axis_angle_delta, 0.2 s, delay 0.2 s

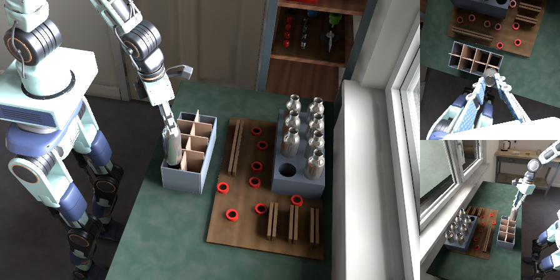R 402 -51 274, 15 9 -98, 54 -84 0, 28. Base. Camera 669 -811 1101, -13 65 -75, 98 21 1

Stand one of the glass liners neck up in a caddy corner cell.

position: 0.2 0.2 -3.5; gripper: 1.8
base: 0.0 0.0 0.0
